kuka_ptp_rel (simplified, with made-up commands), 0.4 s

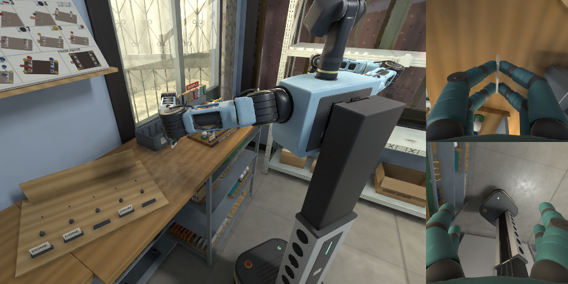R joints 122 84 -110 132 -80 96 1, 348 -299 271, 0 0 -100, -68 -73 0, 112, tips 19 -66 131, 19 66 131, -19 66 131, -19 -66 131. L joints 64 62 -69 80 -101 86 60, 513 410 125, 0 0 -100, 72 69 0, 0, tips 19 8 130, 19 -6 131, -19 -7 131, -19 7 131. Torso joints 824. Base. Camera -403 628 676, 77 -37 -52, -43 -90 0

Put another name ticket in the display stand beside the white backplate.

R: PTP_REL {A1 0.02, A2 -0.53, A3 0.04, A4 0.05, A5 0.16, A6 -0.08, A7 0.53}
L: PTP_REL {A1 -0.08, A2 0.02, A3 0.01, A4 -0.43, A5 0.13, A6 -0.18, A7 -0.45}
SET_base({forward 2.2, left -97.0, turn_left -11.50})
